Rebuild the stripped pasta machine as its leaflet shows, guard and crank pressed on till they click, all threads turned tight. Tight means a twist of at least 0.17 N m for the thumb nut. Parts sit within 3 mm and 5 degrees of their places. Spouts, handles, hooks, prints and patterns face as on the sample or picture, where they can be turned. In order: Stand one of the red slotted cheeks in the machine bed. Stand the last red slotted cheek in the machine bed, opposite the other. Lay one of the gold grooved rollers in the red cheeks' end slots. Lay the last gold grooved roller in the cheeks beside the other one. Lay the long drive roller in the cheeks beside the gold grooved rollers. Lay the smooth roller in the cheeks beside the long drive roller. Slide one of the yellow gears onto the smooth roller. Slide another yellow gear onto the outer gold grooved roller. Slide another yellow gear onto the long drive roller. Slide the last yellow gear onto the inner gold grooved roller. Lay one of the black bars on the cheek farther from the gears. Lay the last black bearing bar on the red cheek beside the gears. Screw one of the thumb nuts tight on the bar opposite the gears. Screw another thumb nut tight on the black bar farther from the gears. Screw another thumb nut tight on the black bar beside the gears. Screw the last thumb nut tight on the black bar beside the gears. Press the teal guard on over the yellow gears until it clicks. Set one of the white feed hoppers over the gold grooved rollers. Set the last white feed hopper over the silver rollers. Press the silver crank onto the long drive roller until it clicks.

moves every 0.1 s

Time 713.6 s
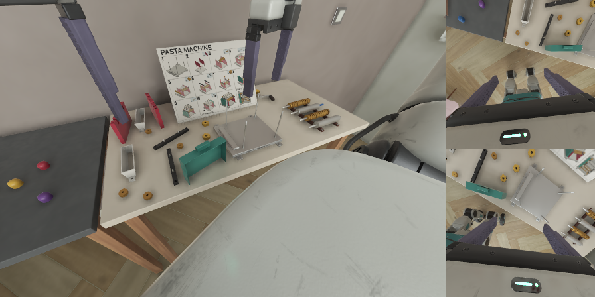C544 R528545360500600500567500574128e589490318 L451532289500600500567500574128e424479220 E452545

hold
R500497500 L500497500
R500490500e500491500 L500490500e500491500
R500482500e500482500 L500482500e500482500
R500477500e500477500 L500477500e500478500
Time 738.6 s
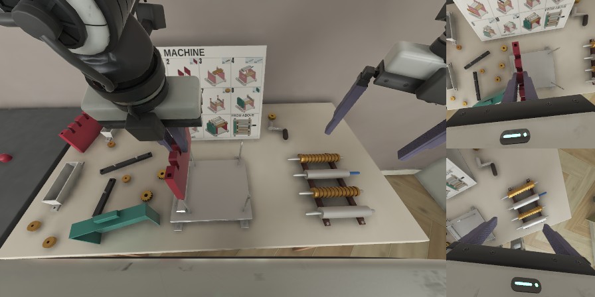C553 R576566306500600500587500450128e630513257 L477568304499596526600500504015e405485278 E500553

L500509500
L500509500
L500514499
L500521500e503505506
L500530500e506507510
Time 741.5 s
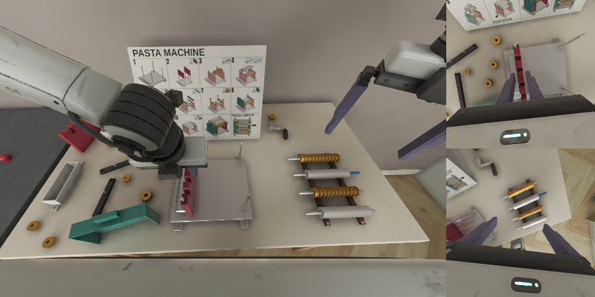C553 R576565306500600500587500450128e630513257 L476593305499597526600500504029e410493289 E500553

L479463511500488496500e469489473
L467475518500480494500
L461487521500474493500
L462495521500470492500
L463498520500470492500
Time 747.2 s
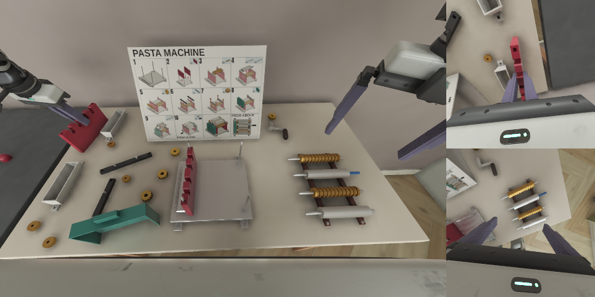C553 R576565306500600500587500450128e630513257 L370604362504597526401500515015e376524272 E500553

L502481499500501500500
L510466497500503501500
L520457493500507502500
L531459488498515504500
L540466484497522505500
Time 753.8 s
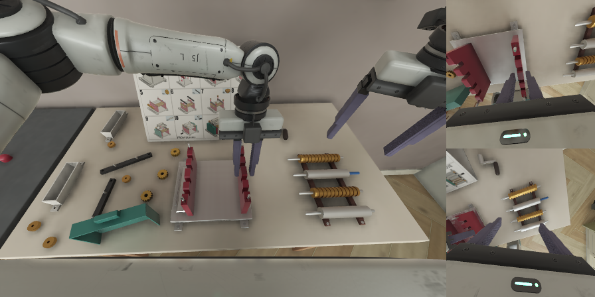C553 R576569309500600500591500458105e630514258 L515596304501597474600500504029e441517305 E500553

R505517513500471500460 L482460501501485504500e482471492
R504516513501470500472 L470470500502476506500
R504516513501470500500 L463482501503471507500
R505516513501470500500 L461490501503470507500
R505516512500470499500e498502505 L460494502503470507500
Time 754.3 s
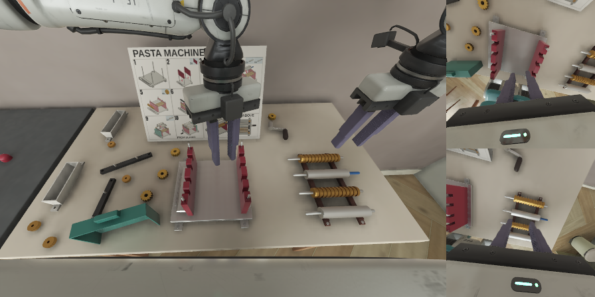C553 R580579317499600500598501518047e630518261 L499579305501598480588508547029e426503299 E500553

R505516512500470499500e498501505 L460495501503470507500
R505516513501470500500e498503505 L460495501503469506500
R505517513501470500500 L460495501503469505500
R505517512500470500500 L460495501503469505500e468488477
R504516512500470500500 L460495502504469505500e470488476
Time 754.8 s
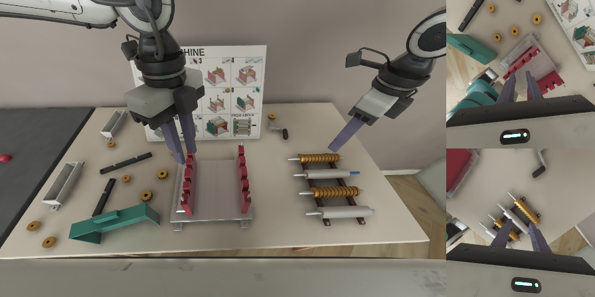C553 R582588324500600499573501568047e629520265 L477576305501599487546511588029e406496288 E500553

R504517512501470500500 L460495502504470504500e470492475
R504518511501470500500 L460495501503470504500e470496474
R504519510501470500500 L460495501503469503500e471499473
R503519508500470499500 L460495501503469503500e471500472
R502520505500471499500 L460495501504469503500e473503471
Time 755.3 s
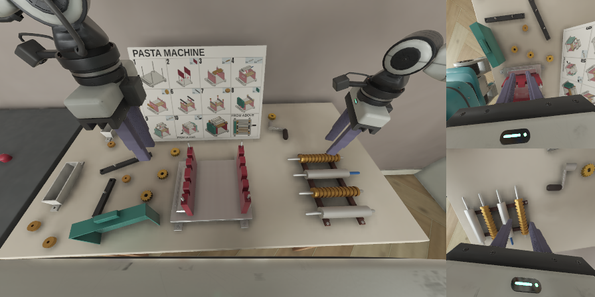C553 R584597329500600500530500595047e627523268 L457573306501600494495506600029e389495273 E500553

R501521503501474500500 L460495501504470502500e474506470
R501518502501483500500 L461495501503474501500
R501514501500492500500 L464495501502479501500
R500508500500497500500 L472497501501487501500e483518485
L481498500500495501500
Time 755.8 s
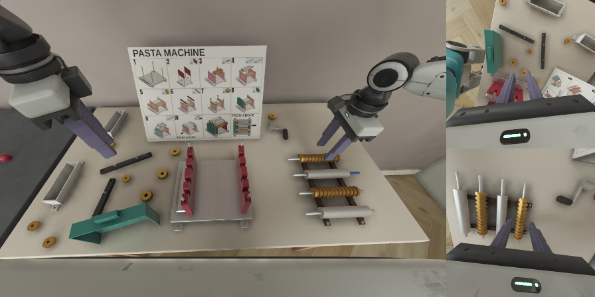C553 R585607330500600500497500600047e627525270 L435571306501600500448501585029e376501259 E500553

L491499500500499501500
L498499500
L500500500
hold
hold
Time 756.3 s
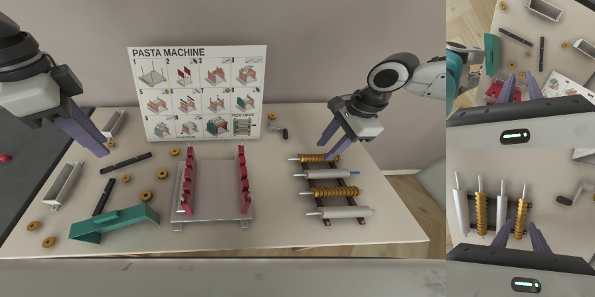C553 R585607330500600500497500600047e627525269 L433570306500600500447500585029e375503258 E500553

R501507500
R502514501
R502519500
R501520500
R500516500
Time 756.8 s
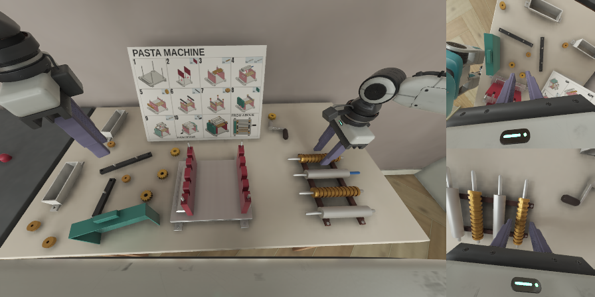C553 R585615330500600500497500600047e626528270 L433570306500600500447500585029e375503258 E500553

R499511500
R500506500
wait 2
R500500500500500500460
R500500500500500500460
R500500500500500500460
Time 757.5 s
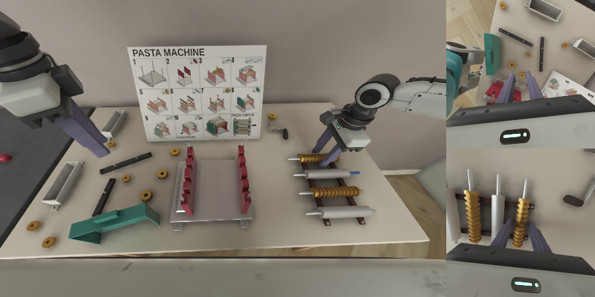C553 R585617330500600500497500600047e626529271 L433570306500600500447500585029e375503258 E500553

hold
hold
R500500500500500500470
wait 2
R500492500
R499482500
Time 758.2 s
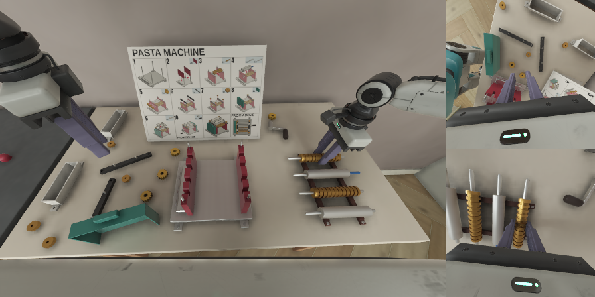C553 R585615330500600500497500600030e626529270 L433570306500600500447500585029e375503258 E500553

R494467498e501488497
R486456495e501483496
R475456490e499484499
R466463485e495486505
R460470483e491487511
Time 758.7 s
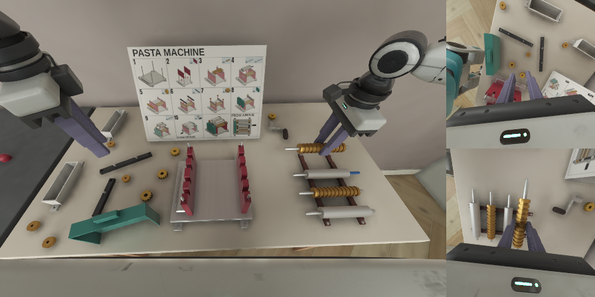C553 R575597326500600500497500600030e625522270 L433570306500600500447500585029e375503258 E500553

R457474482e489486513
R455477481e486485515
R455479480e483485517
R454481480e480485519
R454483480e477484520
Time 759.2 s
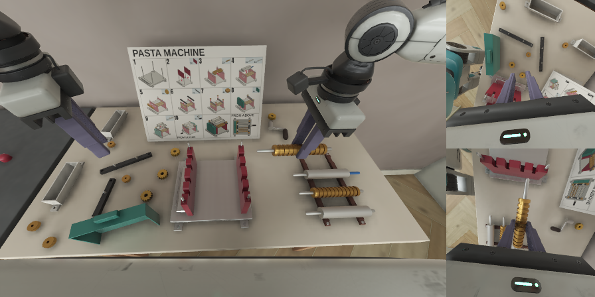C553 R548584314501600500497500600030e617514280 L433570306500600500447500585029e375503258 E500553

R453485479e474484520
R452487479e469484521
R452489479e465485521
R452492479e462486520
R451495479e459486518
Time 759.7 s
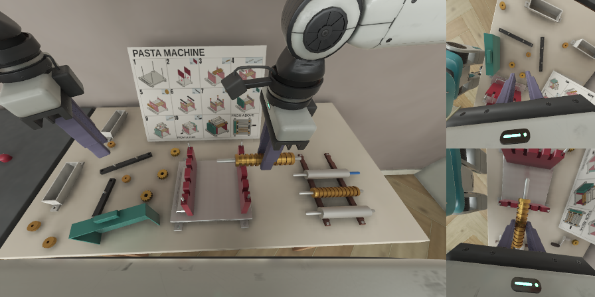C553 R525579304501600500497500600030e598505291 L433570306500600500447500585029e375503258 E500553

R451497479
R452501480
R454506480500499501500
R462515483
R472521488e469505508
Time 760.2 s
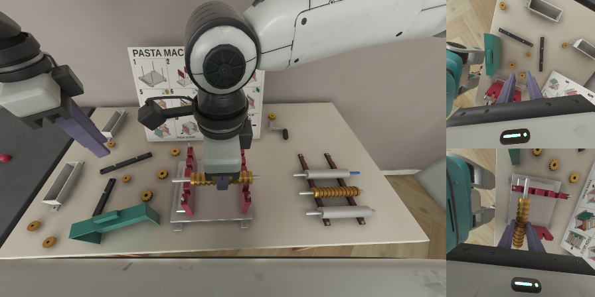C553 R499583292501600500496500600030e574502299 L433570306500600500447500585029e375503258 E500553

R485520494e482506505
R495514498e493505503
R499506500
R501501500
hold
R500499500
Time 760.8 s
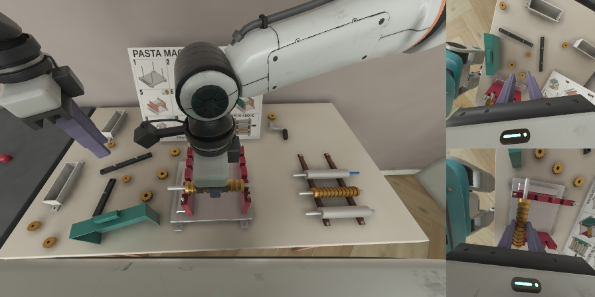C553 R496589291500600500496500600030e568505301 L433571306500600500447500585029e375503258 E500553

hold
hold
R501503501
R502507501500501500500
R502510500
R501512500
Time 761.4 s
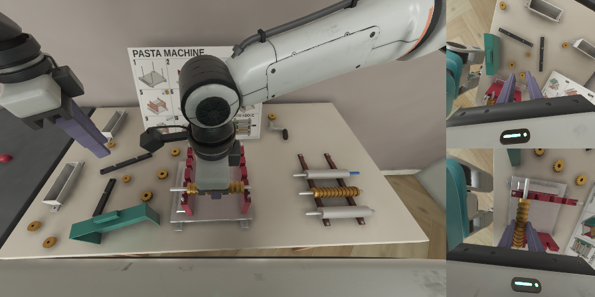C553 R496593292500600500497500600030e569506302 L433571306500600500447500585029e375503258 E500553

R500513500
R500514499
R500512500
R500509500
R500504500
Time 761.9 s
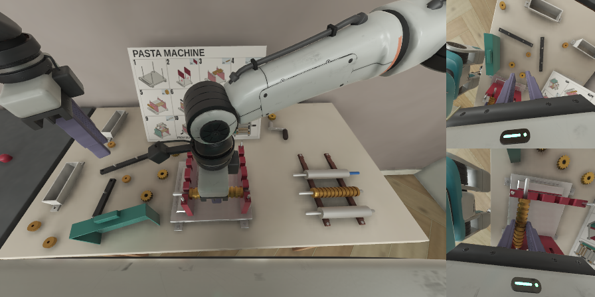C553 R496600292500600500497500600030e567510303 L433571306500600500447500585029e375503258 E500553

hold
hold
R500501500500500500510
R500501500500500500507
hold
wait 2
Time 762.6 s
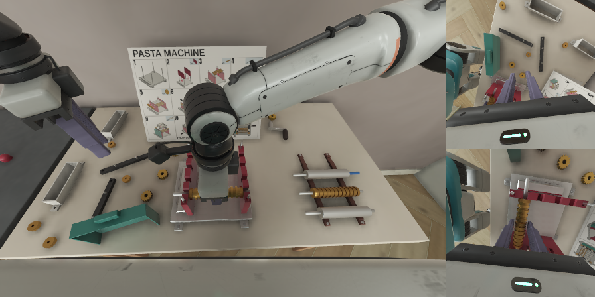C553 R496600292500600500497500600037e567511303 L433571306500600500447500585029e375503258 E500553

hold
hold
hold
hold
hold
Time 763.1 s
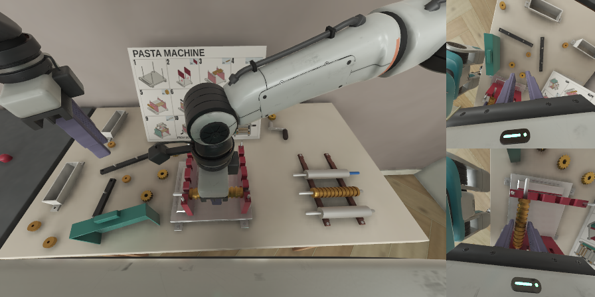C553 R496600292500600500497500600037e567511303 L433571306500600500447500585029e375503258 E500553

hold
hold
hold
hold
hold
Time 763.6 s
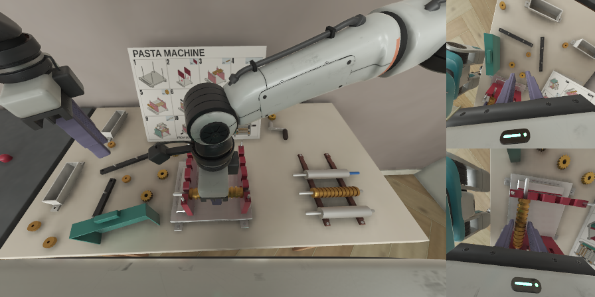C553 R496600292500600500497500600037e567511303 L433571306500600500447500585029e375503258 E500553

hold
hold
R500492500
R500483500500500500511
R503471500e507483493
R509462500e514479490
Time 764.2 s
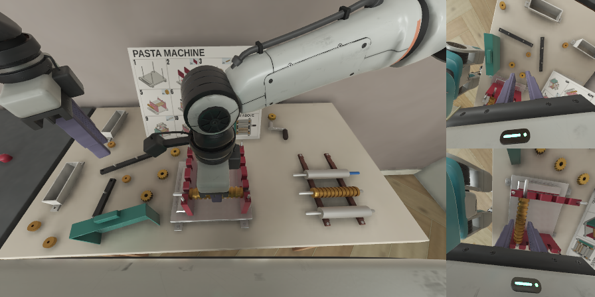C553 R497595292500600500497500600037e569507302 L433571306500600500447500585029e375503258 E500553

R523464502e528484489
R537473503e541490487
R546483504e548497484
R549491504e551503482
R550497504e550507479
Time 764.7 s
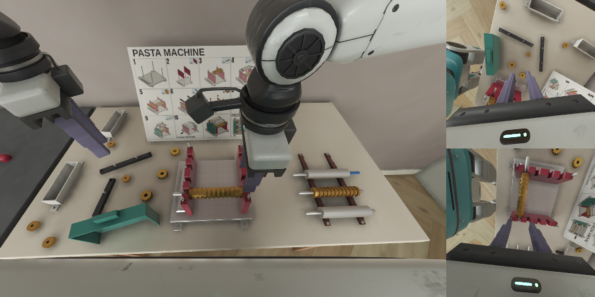C553 R517579293499600500497499600048e591502293 L433570306500600500447500585029e375503258 E500553

R551500504e549510476
R551503504e547513472
R551506505e545516469
R550508505e543518466
R550510504e538520464
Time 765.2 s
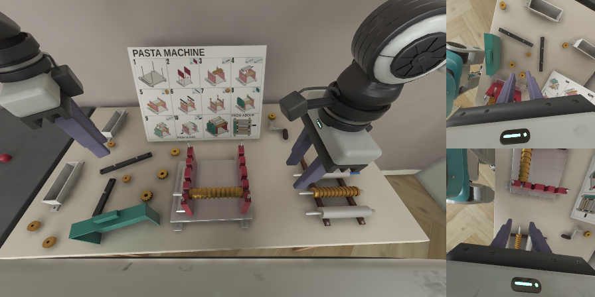C553 R544581296499600500497500600048e618510277 L433570306500600500447500585029e375503258 E500553

R549513504e533521463
R548515505
R548518504
R547520504
R545523504
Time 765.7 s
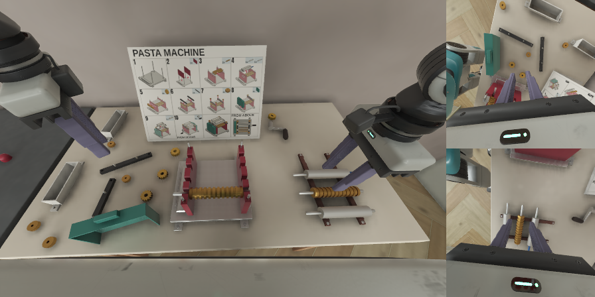C553 R571590298499600500497500600048e633523255 L433570306500600500447500585029e375503258 E500553

R541527504
R531530503
R520529502
R511523501
R504515501
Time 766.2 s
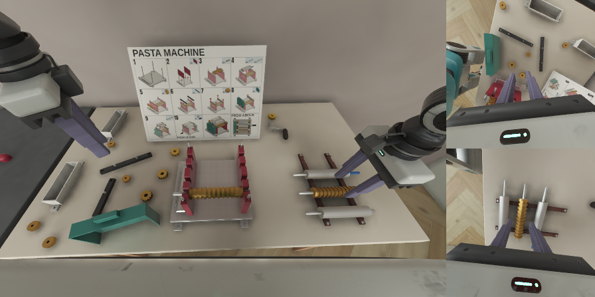C553 R586605299500600500497500600048e637530244 L433570306500600500447500585029e375503258 E500553

R501507500
R500502500
hold
hold
hold
R500507500
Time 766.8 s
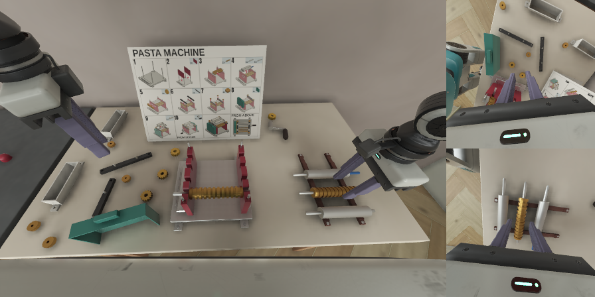C553 R586607299500600500497500600048e637531245 L433570306500600500447500585029e375503258 E500553

R500514500500499501500
R500518500
R500519500500500500500
R499517500
R500512500
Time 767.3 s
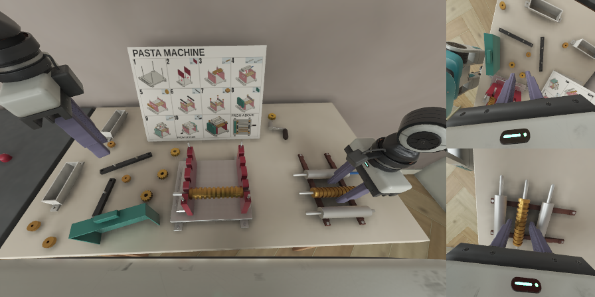C553 R586616299500600500496500600048e637532246 L433570306500600500447500585029e375503258 E500553

R500505500
R500501500
hold
R500500500500500500460
R500500500500500500460
R500500500500500500460
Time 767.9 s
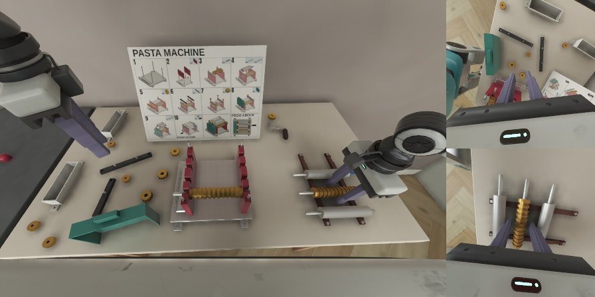C553 R586617299500600500496500600042e637532246 L433570306500600500447500585029e375503258 E500553

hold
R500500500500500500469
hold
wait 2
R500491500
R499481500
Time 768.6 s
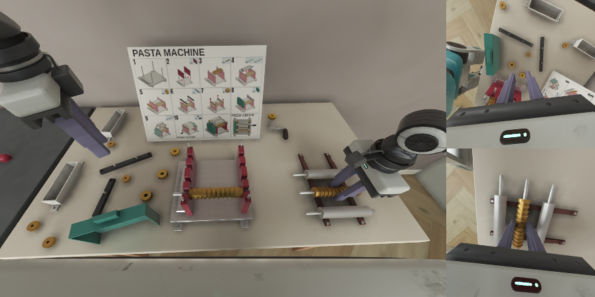C553 R586615299500600500497500600030e637532246 L433570306500600500447500585029e375503258 E500553

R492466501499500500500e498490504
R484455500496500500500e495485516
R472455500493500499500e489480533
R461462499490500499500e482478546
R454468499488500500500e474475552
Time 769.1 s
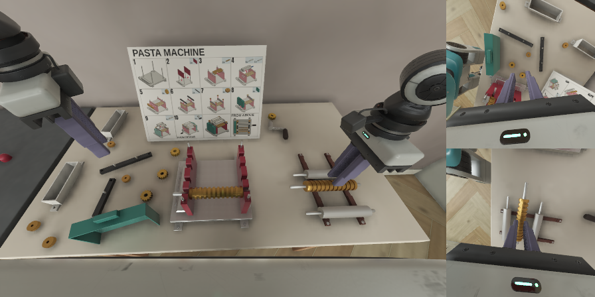C553 R574596299501600490497510599015e632523258 L433570306500600500447500585029e375503258 E500553

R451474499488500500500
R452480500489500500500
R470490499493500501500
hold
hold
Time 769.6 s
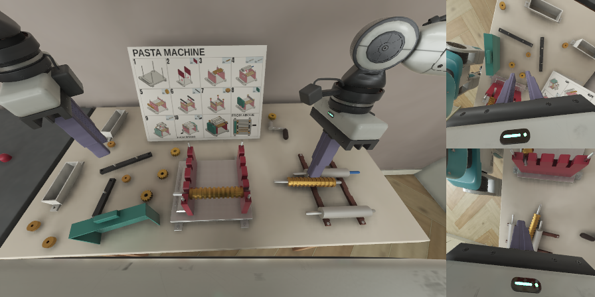C553 R556587299501597475497525597000e620516277 L433570306500600500447500585029e375503258 E500553

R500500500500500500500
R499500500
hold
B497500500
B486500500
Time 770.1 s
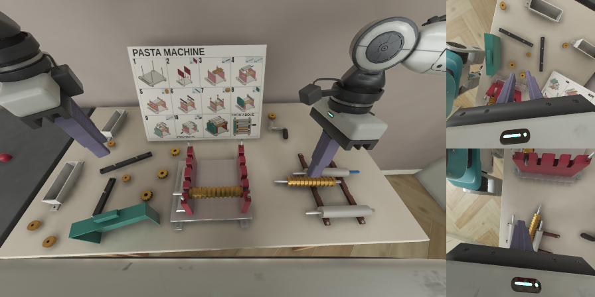C553 R556587298501597475496525597000e620516277 L433570306500600500447500585029e375503258 E500553

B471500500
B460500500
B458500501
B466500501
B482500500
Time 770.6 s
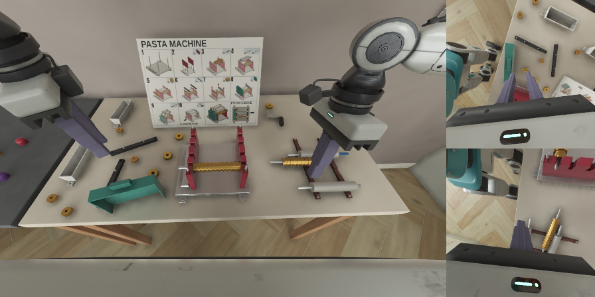C553 R556587299501597475496525597000e620516279 L433570306500600500447500585029e375503260 E500553

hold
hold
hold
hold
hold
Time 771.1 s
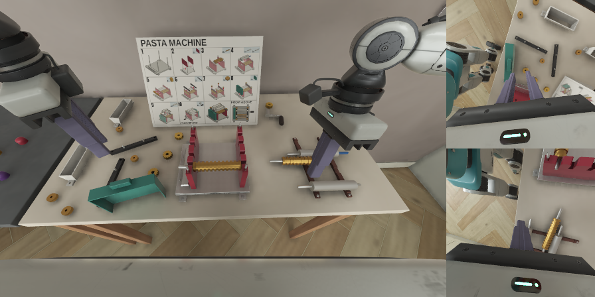C553 R556587299501597475497525597000e620516277 L433570306500600500447500585029e375503258 E500553

hold
R505503503502500500540
R512507507505500500540
R520513513514500501540
R526517519522501502540
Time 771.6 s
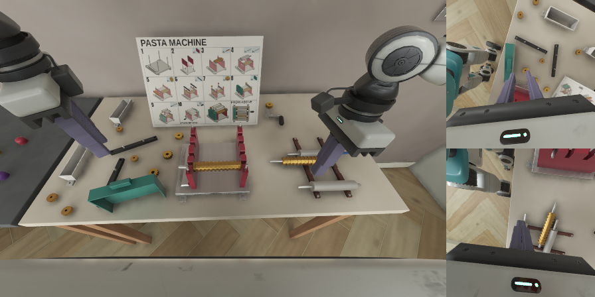C553 R561590302500599485496515599000e624518272 L433570306500600500447500585029e375503258 E500553

R528517522526501502540
R529517522528501502522
R528517523528500502500
R526517524528500501500
R518518523525501501500
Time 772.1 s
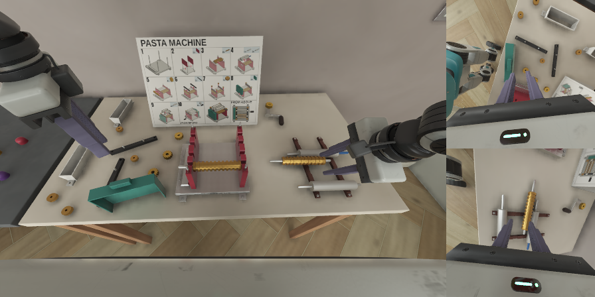C553 R576600314497593536498464593043e637530244 L433570306500600500447500585029e375503258 E500553

R510518521521501501500
R504515516514500501500
R501510510507500500500
R500505505
R500502502500500500500
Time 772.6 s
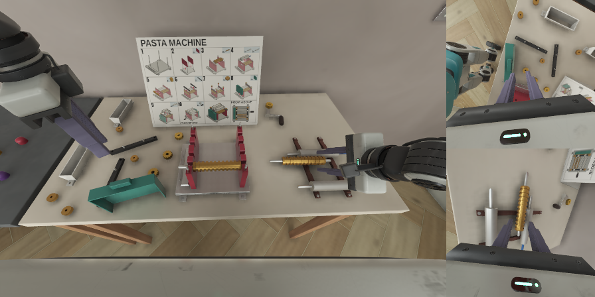C553 R579607321496583555499445583043e638534237 L433570306500600500447500585029e375503258 E500553

hold
hold
R500500500
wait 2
R500505503
R500511507
